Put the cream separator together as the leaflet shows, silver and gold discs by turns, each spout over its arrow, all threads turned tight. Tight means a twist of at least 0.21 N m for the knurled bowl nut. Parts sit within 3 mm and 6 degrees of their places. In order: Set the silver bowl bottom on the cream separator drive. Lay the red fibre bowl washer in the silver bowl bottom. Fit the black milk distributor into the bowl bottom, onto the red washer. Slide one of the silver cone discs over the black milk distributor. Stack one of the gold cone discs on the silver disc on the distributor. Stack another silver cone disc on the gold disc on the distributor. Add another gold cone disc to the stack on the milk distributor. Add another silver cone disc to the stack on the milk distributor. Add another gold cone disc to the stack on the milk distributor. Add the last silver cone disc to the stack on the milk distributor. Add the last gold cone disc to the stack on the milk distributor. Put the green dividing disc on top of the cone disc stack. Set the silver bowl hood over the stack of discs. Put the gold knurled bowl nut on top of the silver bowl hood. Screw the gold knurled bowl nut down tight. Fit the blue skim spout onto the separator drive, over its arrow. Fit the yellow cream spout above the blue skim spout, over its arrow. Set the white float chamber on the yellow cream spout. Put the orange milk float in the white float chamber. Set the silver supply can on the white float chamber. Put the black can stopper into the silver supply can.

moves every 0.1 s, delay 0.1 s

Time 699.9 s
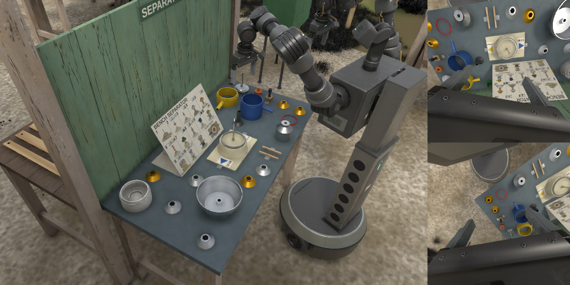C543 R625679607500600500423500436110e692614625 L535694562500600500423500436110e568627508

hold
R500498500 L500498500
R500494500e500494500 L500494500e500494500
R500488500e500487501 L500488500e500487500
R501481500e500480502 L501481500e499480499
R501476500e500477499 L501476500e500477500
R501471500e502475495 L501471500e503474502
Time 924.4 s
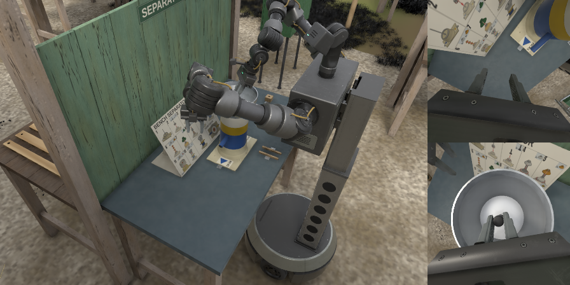C543 R526710551458590492483500599020e576626610 L481731512500600500600500491049e494642455

hold
hold
hold
hold
R501499500500500500522
hold
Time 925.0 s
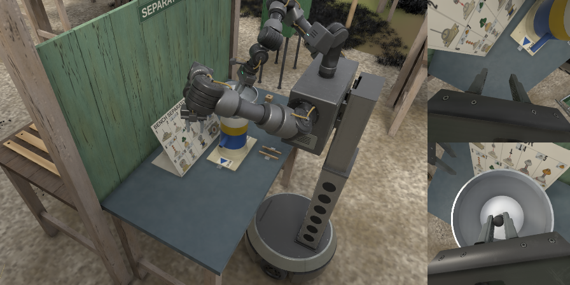C543 R526710551458591492483501599020e576626611 L481730512500600500600500491049e494642455

hold
R500500500
R500493500
R500481501
R505472509
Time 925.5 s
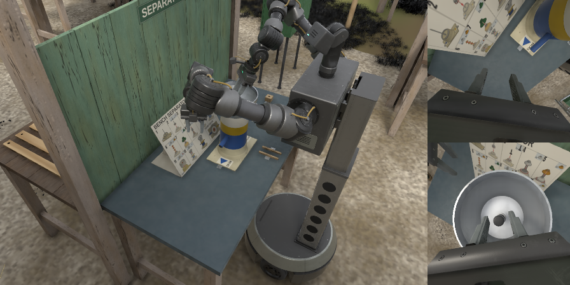C543 R526708551458591492483501599042e576626611 L481731512500600500600500491049e494642455

R512471522
R519477537
R524486549e536494544
R526493555
R527496556
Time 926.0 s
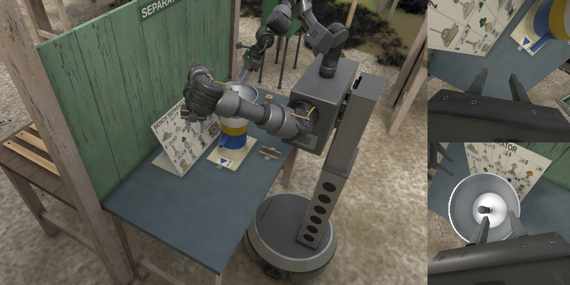C543 R534697566458590492483501599042e588620623 L481731512500600500600500491049e494642455

R528497556
R528497556
R526497552e546511540
R523497547501501500500
R519497536
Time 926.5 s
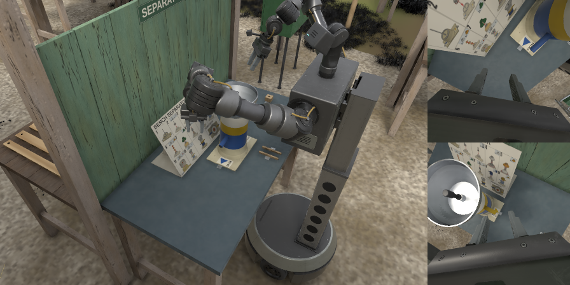C543 R547695593458590492483501599042e610625647 L481730512500600500600500491049e494642455

R513498525
R507499513
hold
R500500501
hold
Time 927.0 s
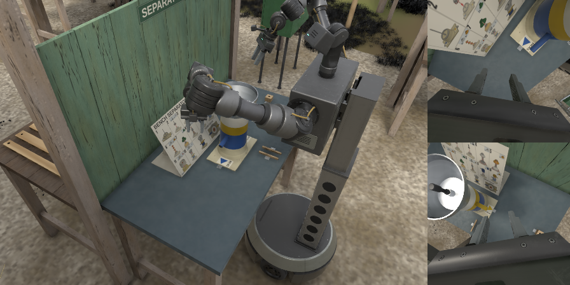C543 R551695602458590493484500599042e621628654 L481730512500600500600500491049e494642455

hold
hold
hold
hold
hold
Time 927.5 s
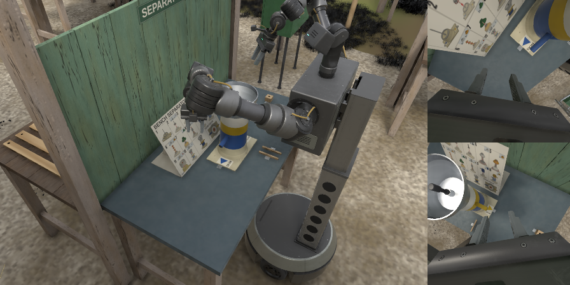C543 R551695602458591493484500599042e620628654 L481730512500600500600500491049e494642455

hold
hold
hold
hold
hold
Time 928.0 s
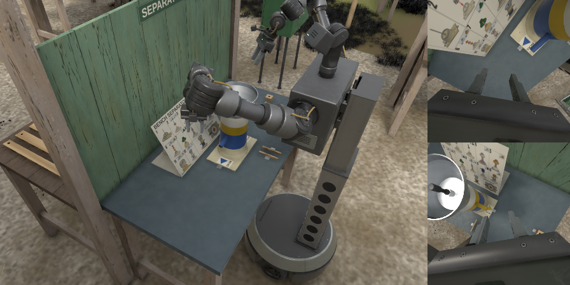C543 R551695602458591493484500599042e620628654 L481730512500600500600500491049e494642455

done
